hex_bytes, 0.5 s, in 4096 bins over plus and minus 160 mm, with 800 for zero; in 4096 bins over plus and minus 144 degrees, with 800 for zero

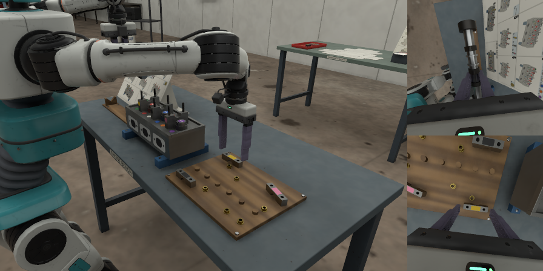R 99 459 853, 0 100 -1, -62 1 78, 90. L -335 281 1259, -1 100 1, 80 0 61, 24. Base. Camera 504, 0 43 90, 100 -1 0

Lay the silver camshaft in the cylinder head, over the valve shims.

8008008008008008004BD21F7F68047FF7FE806FFF800800800
